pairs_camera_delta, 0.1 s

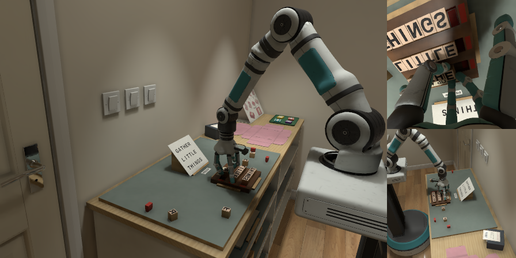R 141 183 1139, 1 96 29, -98 -4 18, 22, tips 0 -19 147, 106 -35 135, 10 14 146, -12 18 148, -106 -34 136. Base. Camera 566, 3 -95 -30

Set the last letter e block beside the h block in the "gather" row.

position x=+2 y=+4 z=+2 rotation rx=+1.2 ry=-0.6 rz=+1.8 grip=-15 thumb thumb_x=+0 thumb_y=+5 thumb_z=-1 index index_x=+0 index_y=+0 index_z=+0 middle middle_x=+0 middle_y=-1 middle_z=-1 ring ring_x=+3 ring_y=-5 ring_z=-2 little little_x=-3 little_y=-1 little_z=-3 | base forward=+0 left=+0 turn_left=+0.0
